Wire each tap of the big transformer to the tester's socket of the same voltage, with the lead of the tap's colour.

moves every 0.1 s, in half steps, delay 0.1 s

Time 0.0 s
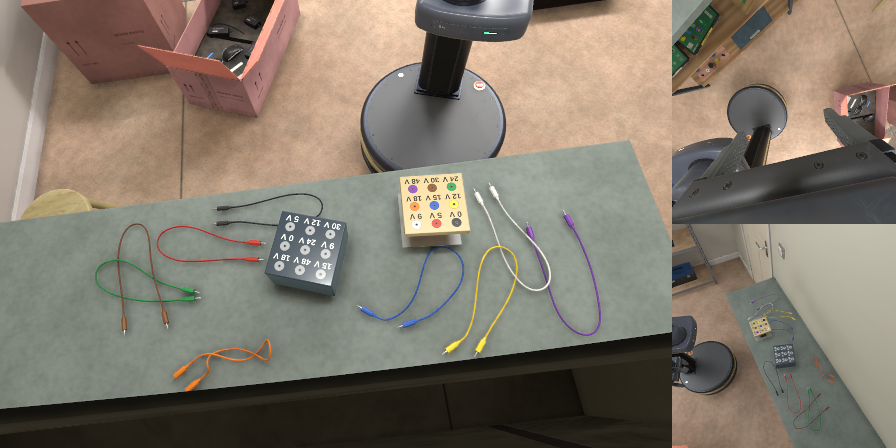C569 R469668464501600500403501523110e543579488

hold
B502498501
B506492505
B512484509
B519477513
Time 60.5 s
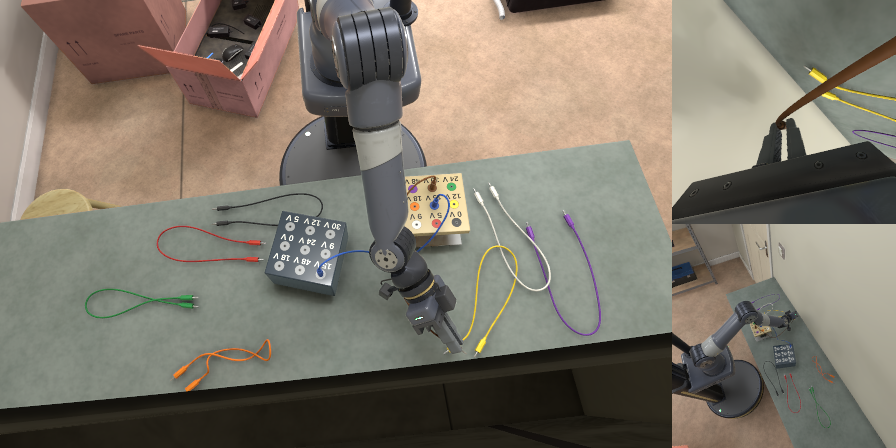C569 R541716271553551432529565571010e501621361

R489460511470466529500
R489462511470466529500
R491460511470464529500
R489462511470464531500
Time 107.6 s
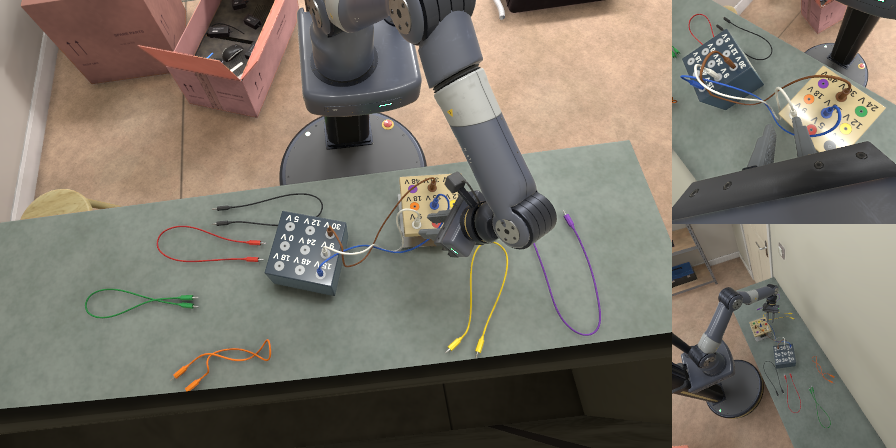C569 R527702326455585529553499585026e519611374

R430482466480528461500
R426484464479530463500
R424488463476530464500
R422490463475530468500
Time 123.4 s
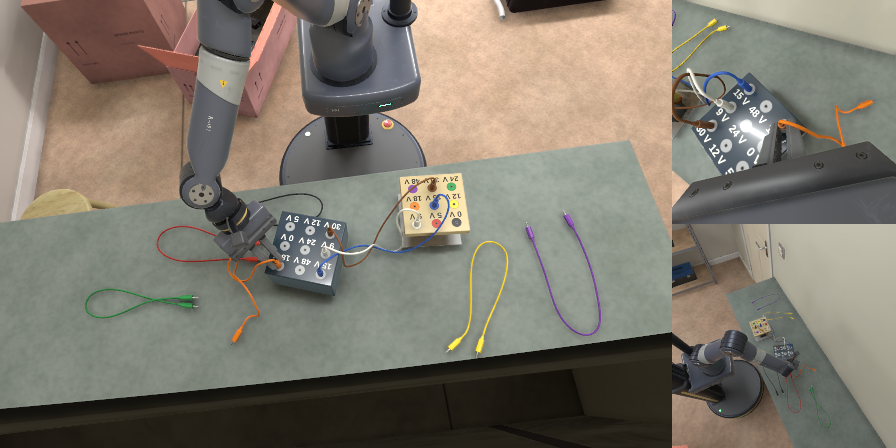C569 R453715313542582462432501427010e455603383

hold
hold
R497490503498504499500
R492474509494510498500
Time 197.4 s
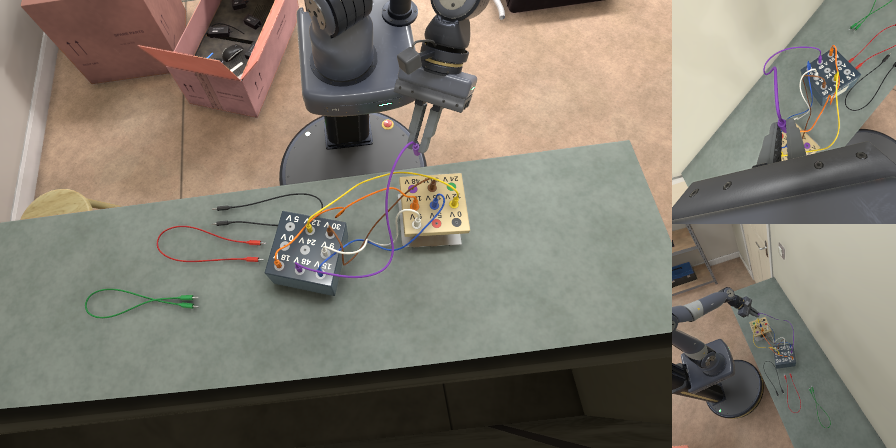C569 R520665347476578442413509548010e489577437

R515614530489500517500
R515614526489500515500
R509604519492500509500
R503594512495500507500
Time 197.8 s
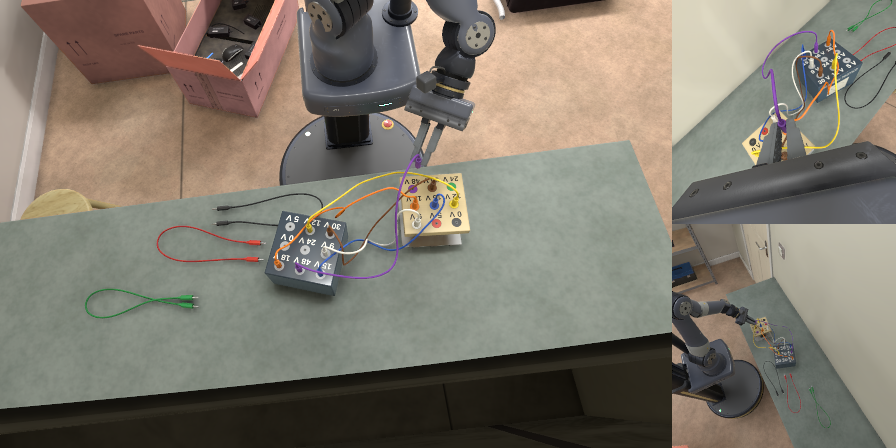C569 R524689353467568435412501547010e507580422

R501570507
R498546504
R497520501
hold
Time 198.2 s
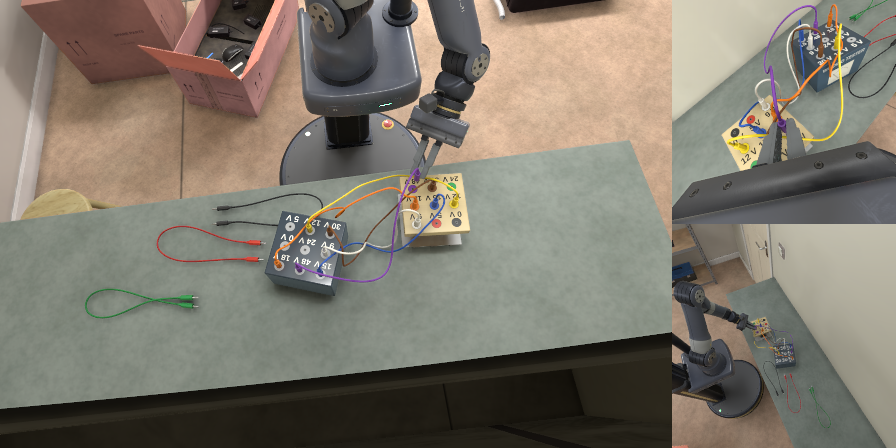C569 R525705355465565433411500546010e523588412

R497500501
hold
hold
hold
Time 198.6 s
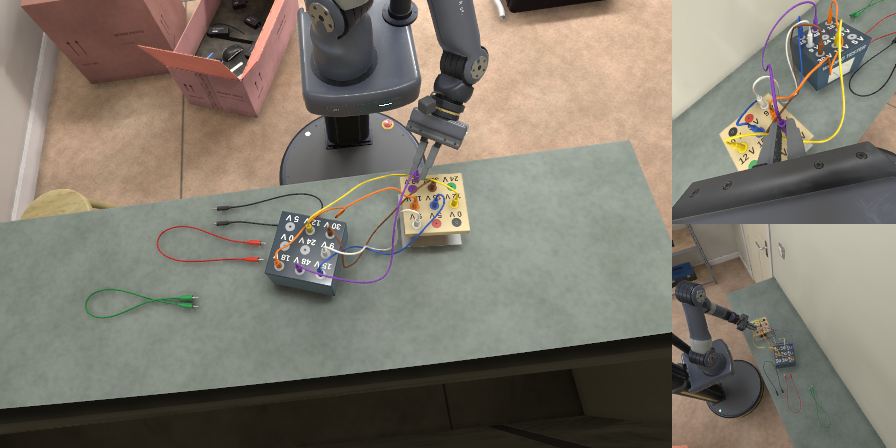C569 R525706355465565433411500546010e523588411

hold
hold
R496500498
hold
hold
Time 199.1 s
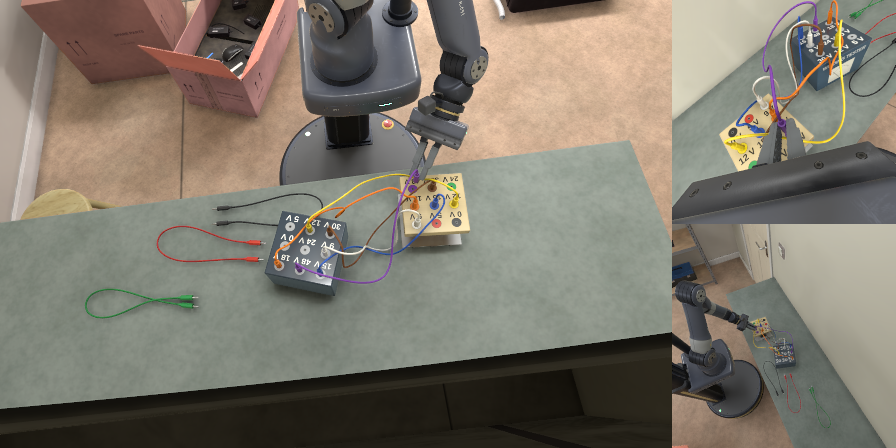C569 R525706355465565433411500547010e523588411

hold
R496510500498500499500
R494520498497502501500
R494522498
R494520498498500499500
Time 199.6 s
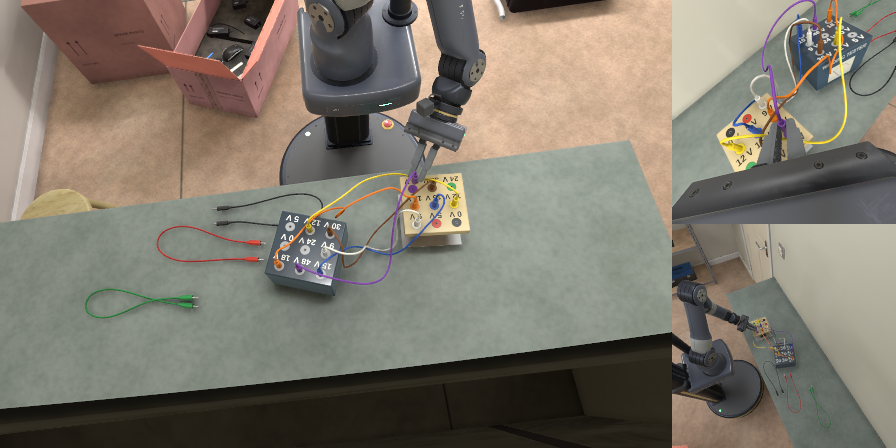C569 R524708355464565433412500547010e525590409

R494518499
R496514498
R498512499
R497512501
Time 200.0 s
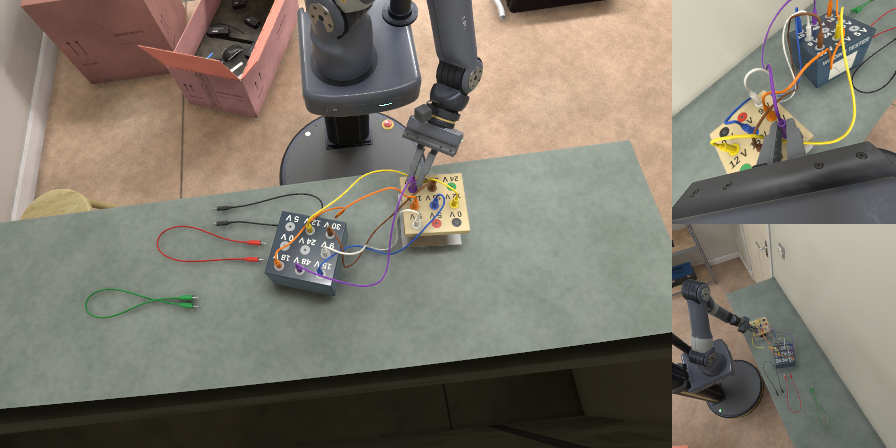C569 R524712354464564432412501547010e528593406

R497508501
hold
hold
R496512500
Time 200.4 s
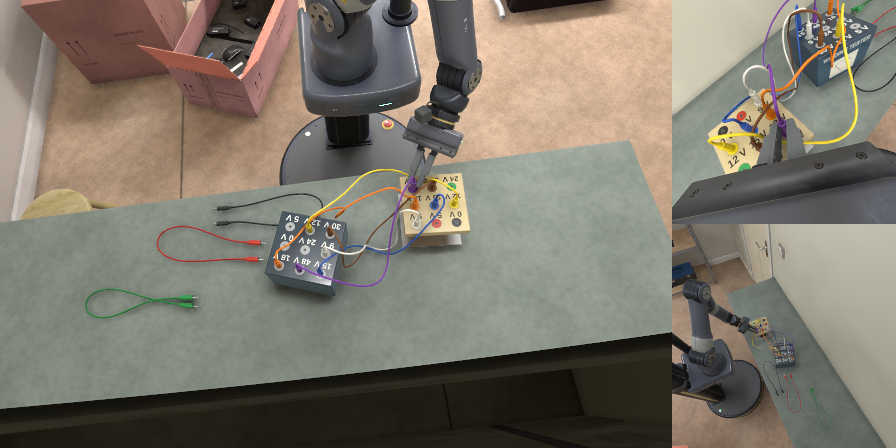C569 R524713354464564432412501547010e530594406

R496520500
R496522500
R496526498
hold
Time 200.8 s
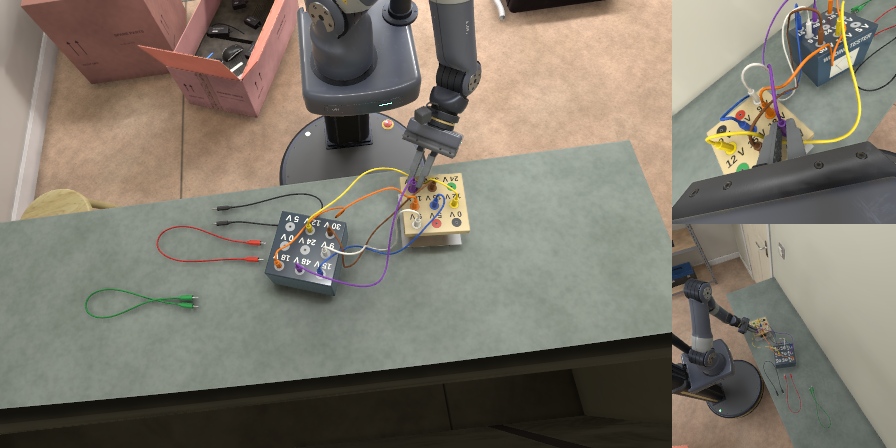C569 R524714354464563431412502547010e532595405

R496520498
hold
hold
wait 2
R496510498
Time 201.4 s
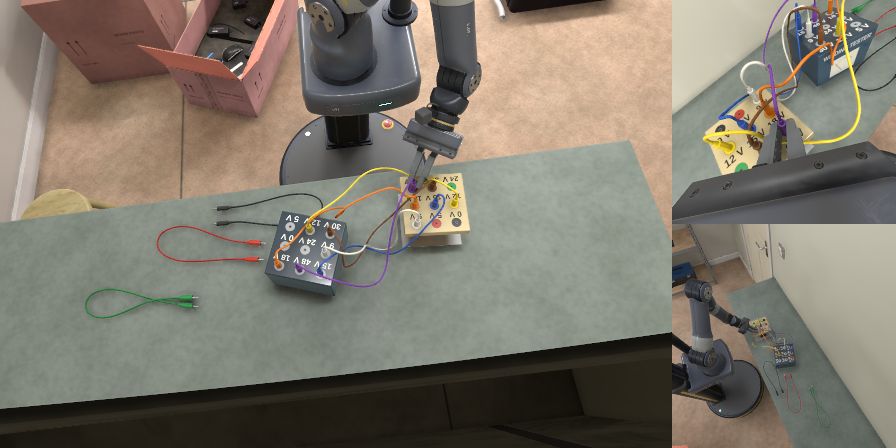C569 R524714354464562430412501547010e532596404

R496500498
R496498500
hold
hold
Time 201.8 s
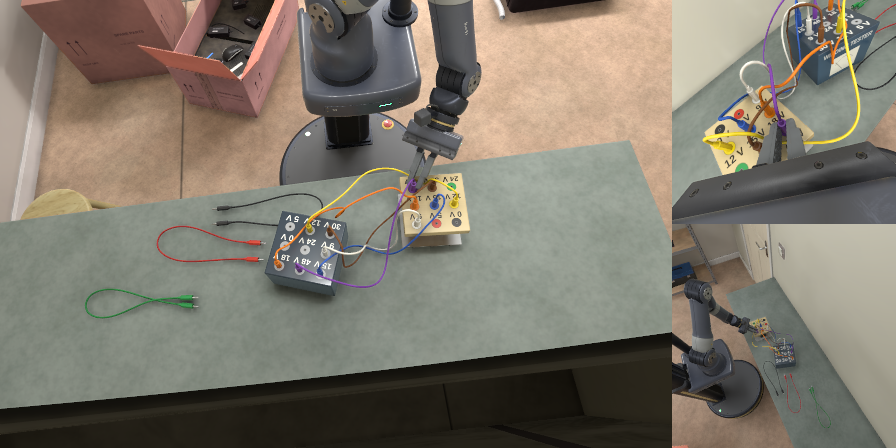C569 R524714354465564432412501547010e531595405

R496498500500500500516
hold
hold
R500500500
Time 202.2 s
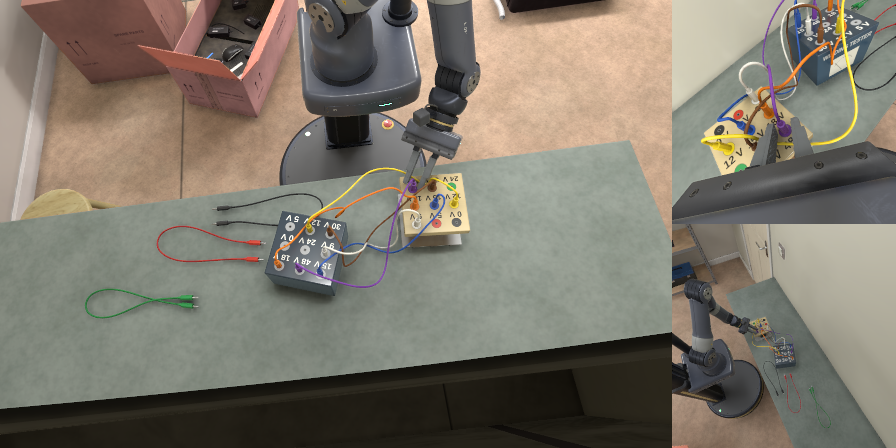C569 R524714354465564432412501547026e530594405

R502494505
R507480514
R512464527
R518448540
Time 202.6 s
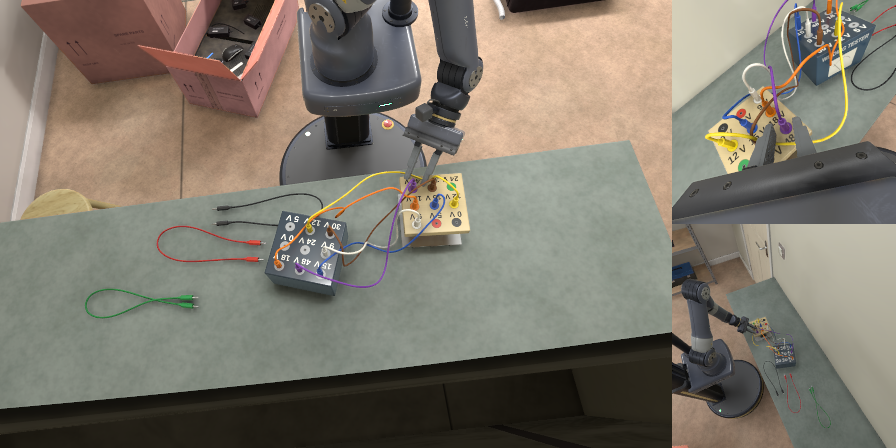C569 R525711356465564432412501547026e530593407

R512432549
R495422552
R483420551
R479428545
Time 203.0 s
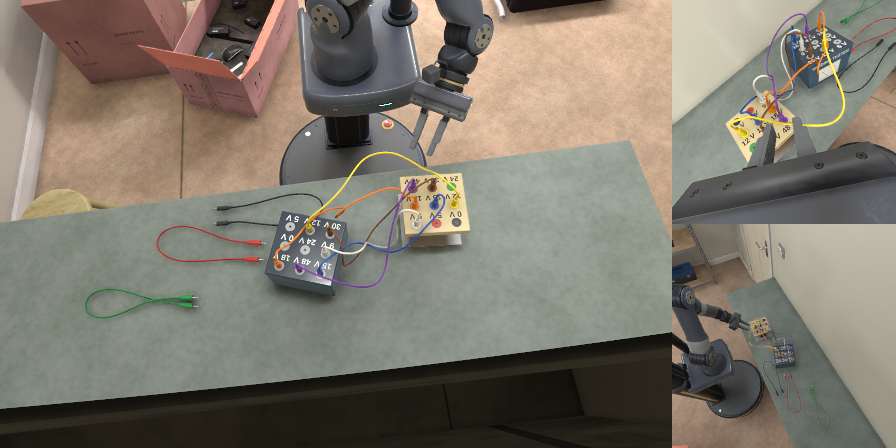C569 R526696367465564432412501547026e518584421

R481446535
R484462522
R491478511
R497490503
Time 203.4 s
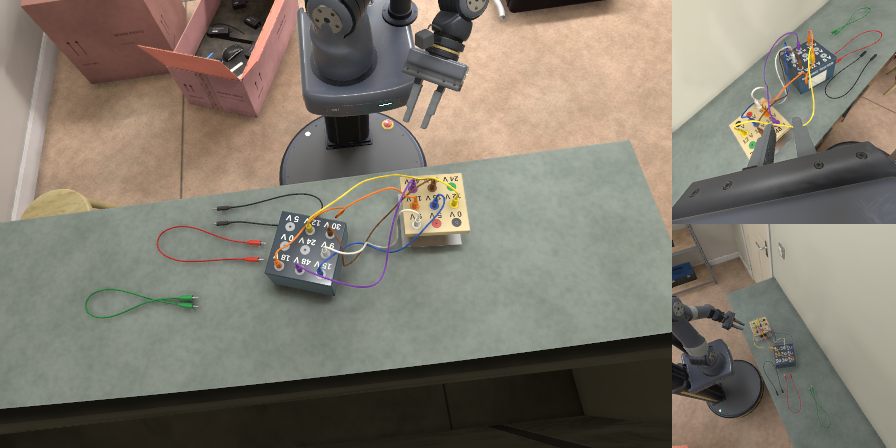C569 R523685374465564432412501547026e502578432

hold
R498500499
hold
B500496500
B500485500
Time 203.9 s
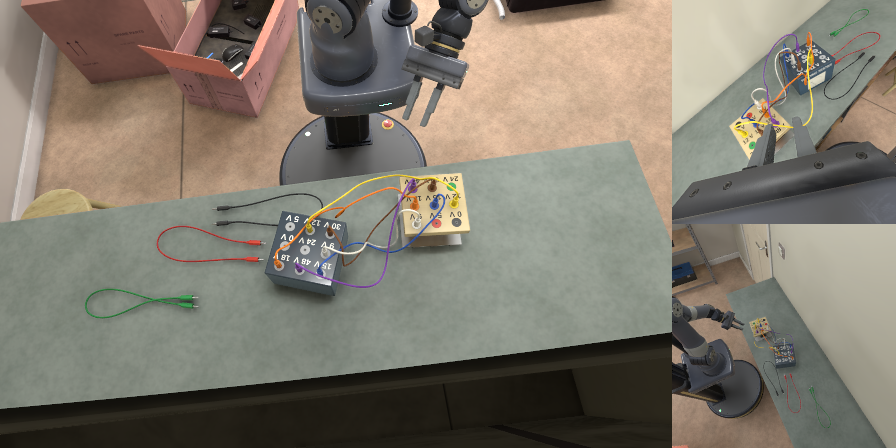C569 R522685374464564432412501547026e500578433

B500469500
R494500499500500500500 B501456500
B501448500
B501446501
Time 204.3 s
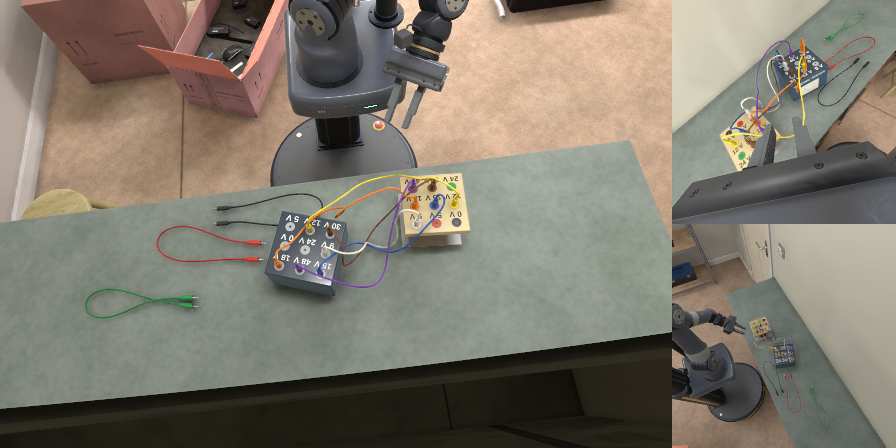C569 R510685373464564432412501547026e488578431

R500500500 B501448501
B501458500
B500471500
B500486500
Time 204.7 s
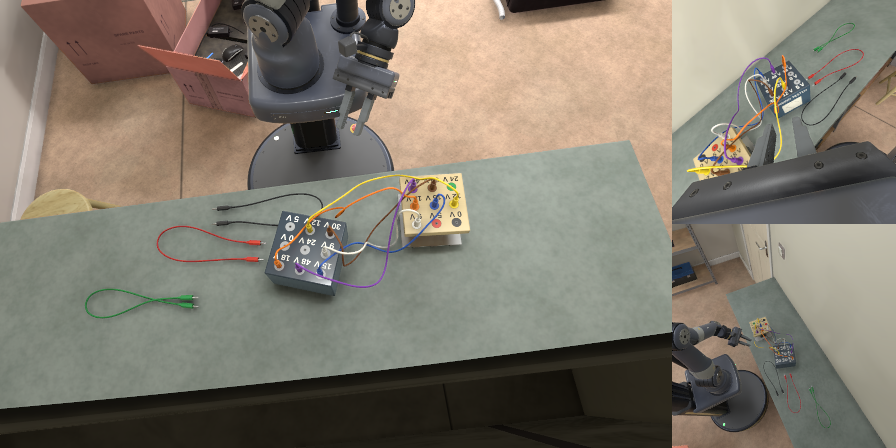C569 R488685370464564432412501547026e467578429

hold
hold
hold
hold
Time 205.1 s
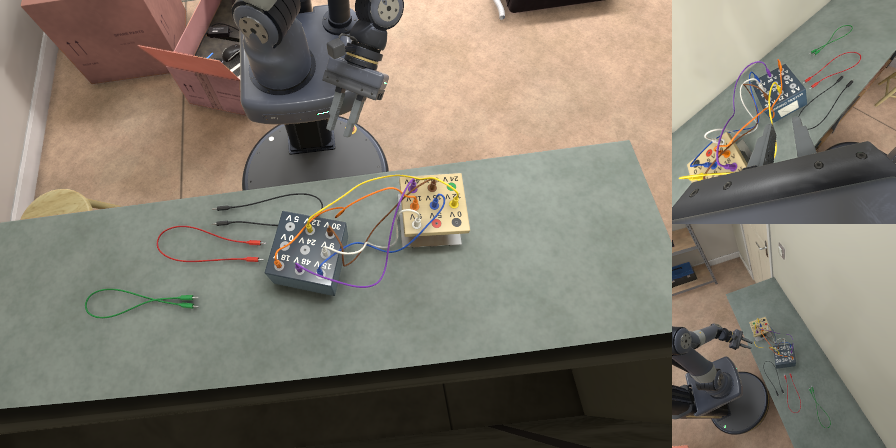C569 R486685370464564432412500547026e463578428

R482504490501508503500
R467512480505518504500
R456518470510530507500
R449520466513538510500
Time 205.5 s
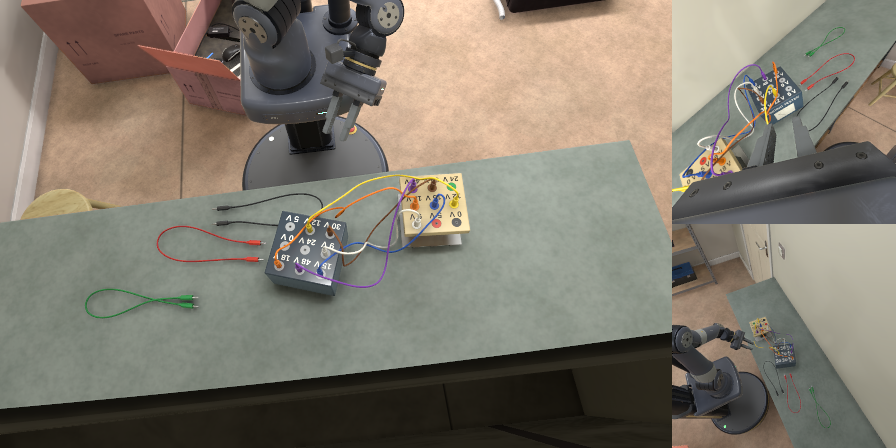C569 R482686368459564436415498553026e465578426

R446522464518544508500
R447522467520546504500
R446522464521548502500
R446522464522548499500
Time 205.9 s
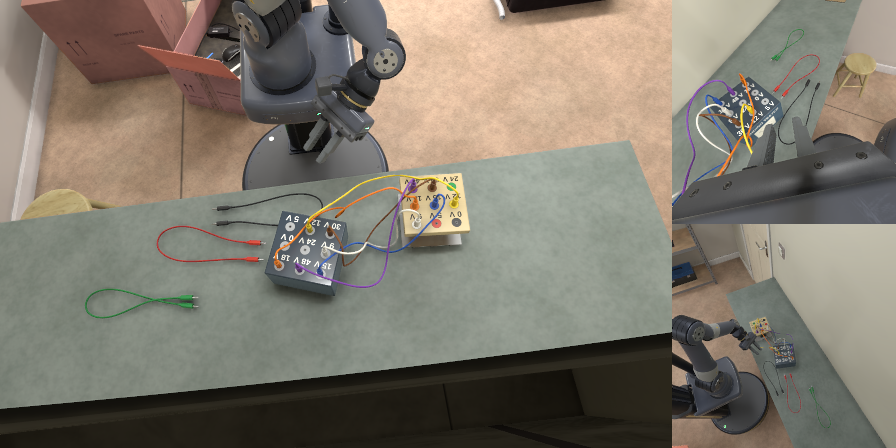C569 R471691361438569461436485576026e472581415

R446522464522546494500
R444522463523546492500
R444522463523546488500
R444522463520546483500
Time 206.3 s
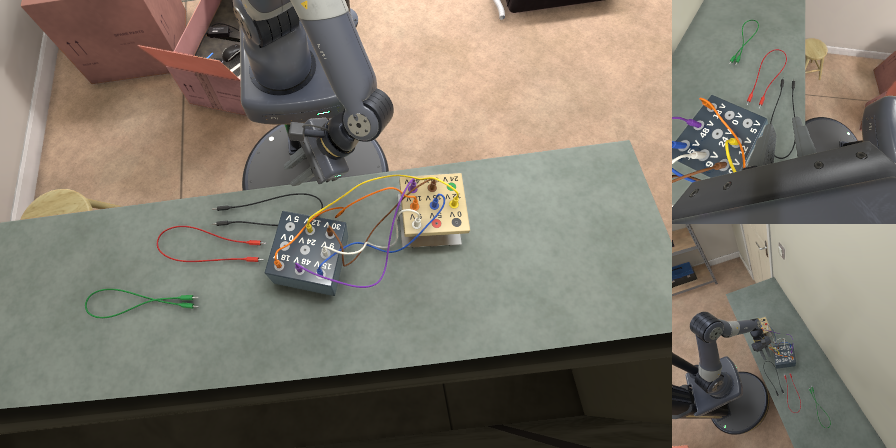C569 R459696353433574498467472590026e472587398

R442524462518544479500
R441524460516542477500
R439524459515540474500
R437526458513540469500
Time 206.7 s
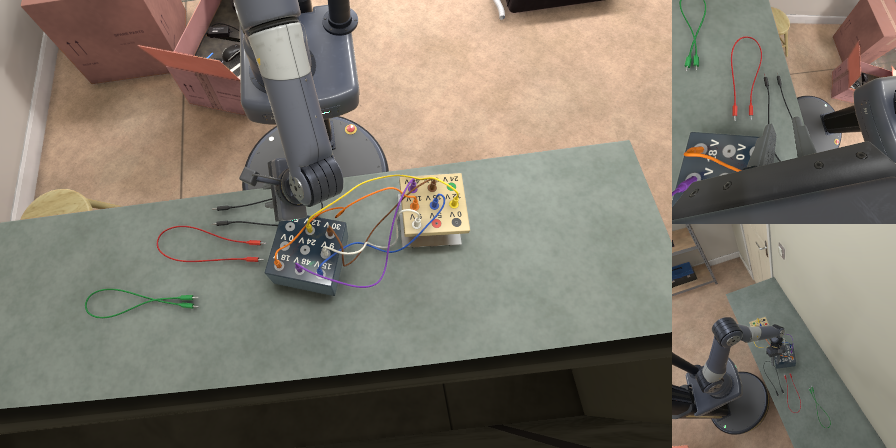C569 R447701344451581531493461592026e462593383

R434526457511538463500
R434526455507534462500
R433528454502532460500
R433528454498528458500
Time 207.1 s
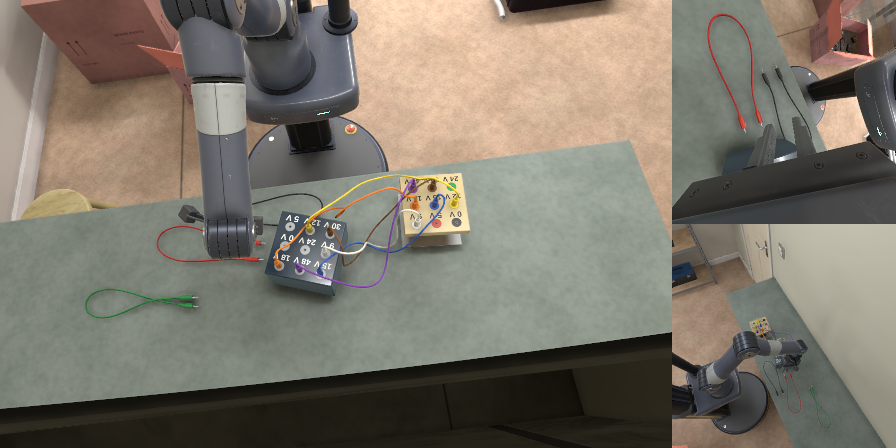C569 R434707334486586549508452587026e446603370

R427528452494526454500
R428528450490524452500
R429528452485520454500
R429528452479516456500
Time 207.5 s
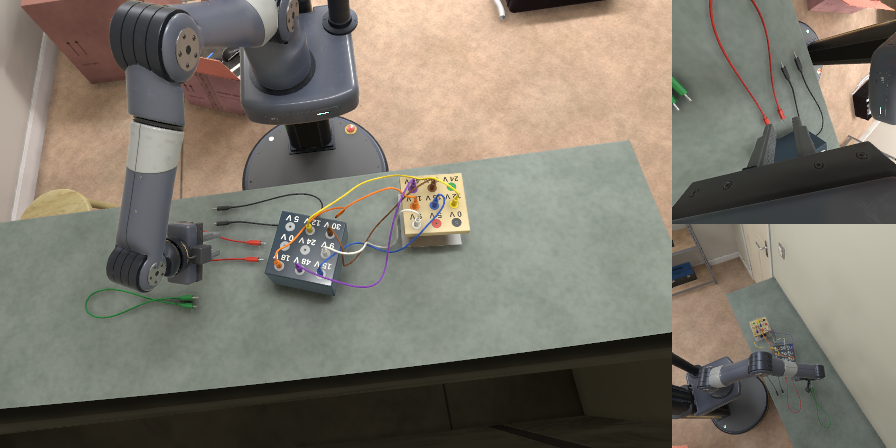C569 R418713323526586544509452587026e426616363

R427528452473512456500
R427530452468508458500
R431528453464506463500
R434530455459504468500
